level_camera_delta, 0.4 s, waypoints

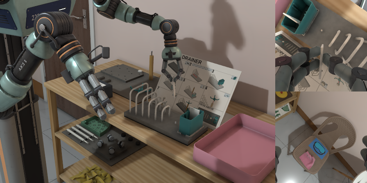R -67 376 682, 55 75 -36, 4 -45 -89, 126, tips 0 -75 146, 12 74 147, -12 74 147. L 174 596 1387, 11 96 -25, -97 16 19, 0, tips 0 9 145, 12 -7 146, -12 -7 146. Base. Camera 1606, 1 43 90, 100 -1 0

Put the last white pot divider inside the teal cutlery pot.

R500500500500500500500t500500500i500500500m500500500 L500500500500500500501t500488494i500508496m500509496 B506492453
